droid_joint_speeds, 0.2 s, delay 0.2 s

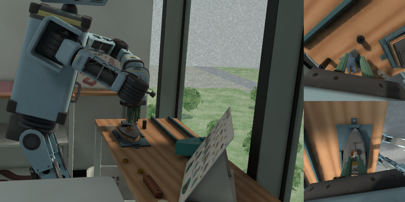R joints 76 24 -86 115 65 -94 -22, 337 -52 896, 0 0 -100, -93 -37 0, 16. L joints 90 41 -108 112 70 -70 -142, 379 177 848, 1 0 -100, -62 -79 -1, 36. Torso joints 497. Base. Camera 160 -1873 1394, 14 97 -21, 99 -13 6

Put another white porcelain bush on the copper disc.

[0.00, 0.00, 0.00, 0.00, 0.00, 0.00, 0.00, 0.91, 0.00, 0.00, 0.00, 0.00, 0.00, 0.00, 0.00, 0.67, 0.000, 0.000, 0.000, 0.00]
